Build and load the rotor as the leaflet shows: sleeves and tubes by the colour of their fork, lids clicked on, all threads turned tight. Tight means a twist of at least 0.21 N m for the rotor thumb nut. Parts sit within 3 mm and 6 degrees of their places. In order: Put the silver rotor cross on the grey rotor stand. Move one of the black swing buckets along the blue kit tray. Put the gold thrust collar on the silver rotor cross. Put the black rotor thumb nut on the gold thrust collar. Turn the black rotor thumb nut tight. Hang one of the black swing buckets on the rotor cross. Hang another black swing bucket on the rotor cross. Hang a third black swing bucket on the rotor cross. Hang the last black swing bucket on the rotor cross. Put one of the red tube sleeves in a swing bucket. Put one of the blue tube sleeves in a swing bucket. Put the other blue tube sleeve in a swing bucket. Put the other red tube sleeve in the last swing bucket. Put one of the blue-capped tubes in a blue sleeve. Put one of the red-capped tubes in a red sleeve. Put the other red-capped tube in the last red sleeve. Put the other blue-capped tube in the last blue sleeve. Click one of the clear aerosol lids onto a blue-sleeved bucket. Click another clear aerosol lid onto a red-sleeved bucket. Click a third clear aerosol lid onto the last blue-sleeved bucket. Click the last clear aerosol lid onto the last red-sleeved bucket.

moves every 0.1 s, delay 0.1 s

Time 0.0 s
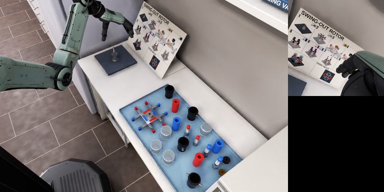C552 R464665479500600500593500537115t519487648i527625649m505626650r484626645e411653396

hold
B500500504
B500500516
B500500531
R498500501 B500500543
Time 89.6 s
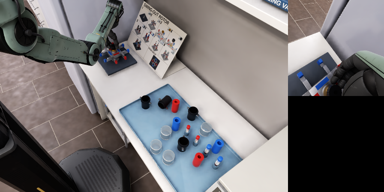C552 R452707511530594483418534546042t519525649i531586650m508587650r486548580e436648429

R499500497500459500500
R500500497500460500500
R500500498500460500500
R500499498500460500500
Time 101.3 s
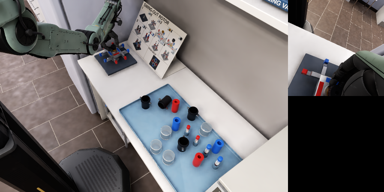C552 R452708510534594504407535488025t520535648i531577650m508580650r486548575e436643434

R500498504501540500500t501515496i498490497m500490497r500500497
R501498504501541500500r500501497
R501498504501541500500r500501497
R502498504501540500500
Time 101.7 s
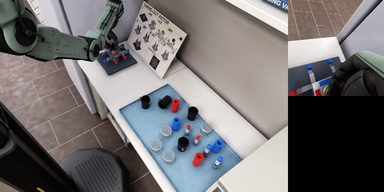C552 R451708510530594483417534545024t520535648i531577650m508579650r486549571e436648429

R503498503501539500500r500501497
R503498503501538499500
R503498503500538499500
R504498503500539499500r500502499
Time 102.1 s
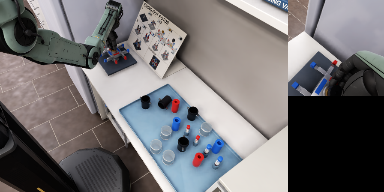C552 R451708510517594470451534580024t521535648i531577650m508579650r486550568e435652425

R504498502501538499500
R504498501501538499500
R505498501500539499500
R505498501499538499500
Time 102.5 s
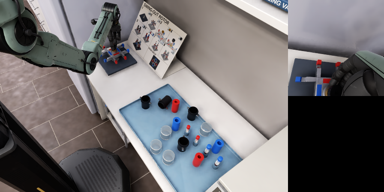C552 R451708511495594466512534593024t521534648i531577650m508579650r486552568e432657419

R505498500500538499500t499516496m500492497
R505498499500538499500
R504498498499538499500
R504498498499538499500
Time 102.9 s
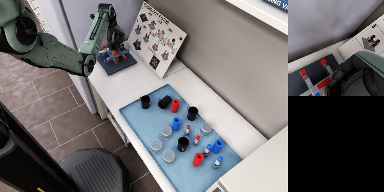C552 R451708511479594473556534576024t520534649i531576650m508579650r486552568e430658418

R504498497499539499500
R504498497499539499500
R503498497499538499500
R503498496499538499500
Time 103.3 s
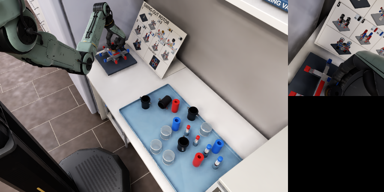C552 R452708511467594491591534524024t519534649i531576650m508579650r486552568e427657421

R502498496499538500500t501517495i499492498
R502498496499538500500
R501498496499538500500
R501498496499538500500
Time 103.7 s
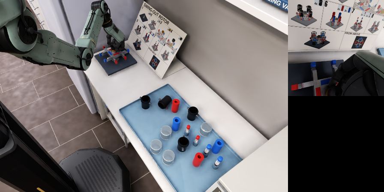C552 R452708511467594511589535470024t519534648i532576650m508579650r486552568e427653425

R500498496499530500500
R500498497499514500500
R501498498
hold
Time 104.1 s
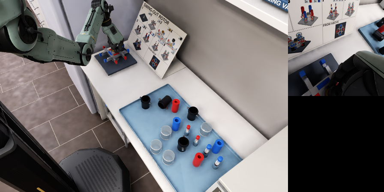C552 R452708511472594519577534447024t518534648i532575650m508579650r486552568e427651428

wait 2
Rt501508498i499496499m500496498
Rt501500500i500500501m500499500
R501498498500499500500t500499500i500501500m500501500
R501499498500496500500
R501499500500483500500t500500499i500501499m500501499
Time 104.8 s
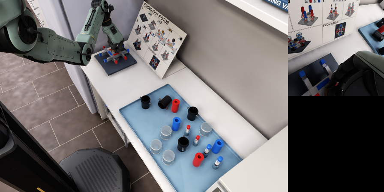C552 R452708511472594519578534447027t519532649i532577651m508580650r486552568e427651428

R501499501500470500500i500501500m500501500
R500499501500464500500t499497500i500505500m500505500r500500501
R500500501500461500500t500493500i499509500m500507500r500498505
R501500502500461500500m500505500r500497508
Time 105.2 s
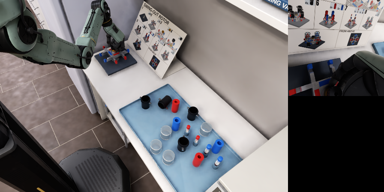C552 R452707511466594504593534488034t519529648i532581650m508584650r486552568e427655423

R500500502501462500500t501497500r500497508
R499501502501462500500r500499506
R499500502500462500500r500500504
R498500501500462500500t500501500r500500502
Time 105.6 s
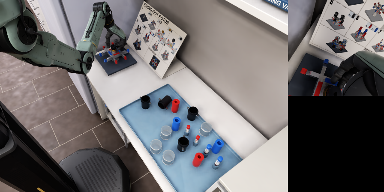C552 R452708511470594484584534542043t519525648i531587650m508587650r486549578e428657420

R498500501501462500500
R498500501500462500500
R498499501500462500500
R498500501500462501500
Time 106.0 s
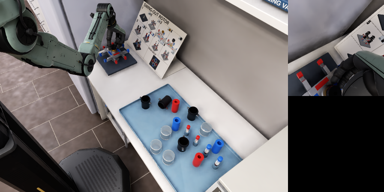C552 R452708511484594470546534582042t519525648i531587650m508587650r486548579e431657419

R498500500500462501500
R498500500501463500500
R498500500501463500500
R498499500500462500500
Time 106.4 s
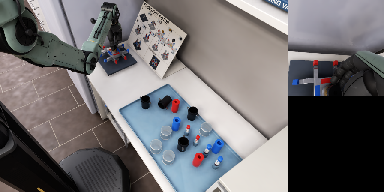C552 R452708511503594466493534594042t519525648i531587650m508587650r486548579e433655421

R498499499500462500500
R498500498500462501500
R499500498500462501500
R499500498500461500500
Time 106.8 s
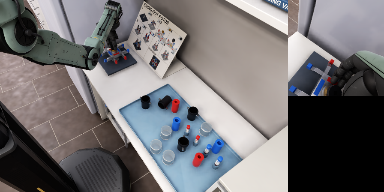C552 R451708511521594474441534574042t519525648i531587650m508587650r486548579e436651426

R499499498500461500500
R499500498499460500500
R499500498500459500500
R500500498500460500500
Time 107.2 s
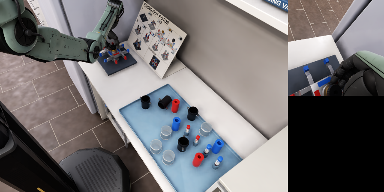C552 R452708511533594491410534526042t519525648i531587650m508587650r486548579e437646431

R500500497500460500500
R500499498500460500500
R500500497499461500500
R501499498499461500500
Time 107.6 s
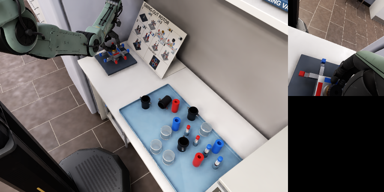C552 R451708510533594510409534475042t519525648i531587650m508587650r486548579e436643435

R502500498500461500500
R501500499500473500500
R500499500500489500500
R500499500
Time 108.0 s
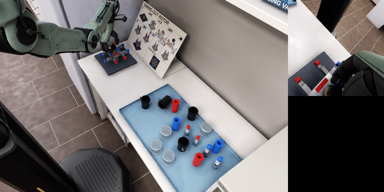C552 R452708510523594525435534432042t519525648i531587650m508587650r486548579e434641437

hold
Ri500499500m500499500
Rt500503500i500496500m500496500
Rt500504500i500495500m500495500
R500500500500501500500t500504500i500495500m500495500
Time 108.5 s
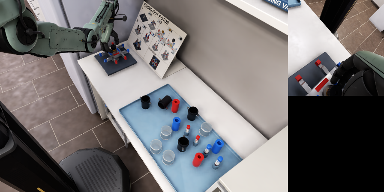C552 R452708510523594525436534431040t519526648i531585650m508586650r486548579e434640437

Rt500504500i500495500m500495500
Ri500495500m500495500
Rt500503500i500495500m500499500
R501500500500501500500t500503500i499500500
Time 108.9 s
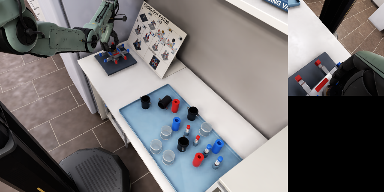C552 R451708510523594525435534432029t520531648i531579650m508580650r486548579e434640437

Rt500501500
R500500501500513500500t500504499i499495499m500495499
R499500502500529499500t501510498i499491498m499492498r500500497
R499499502500537499500t501512497m499492497
